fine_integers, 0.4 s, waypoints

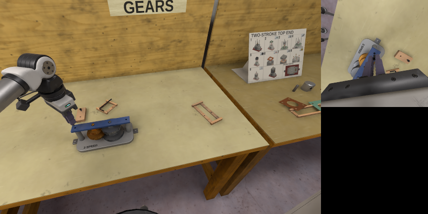R 726 134 132, 1 0 -100, 82 57 1, 8. Base. Camera 246 -32 556, 67 -28 -68, -39 -92 0
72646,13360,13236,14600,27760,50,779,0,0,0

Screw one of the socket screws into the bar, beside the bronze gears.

72646,13360,11836,13373,28381,46,0,-49,38,1
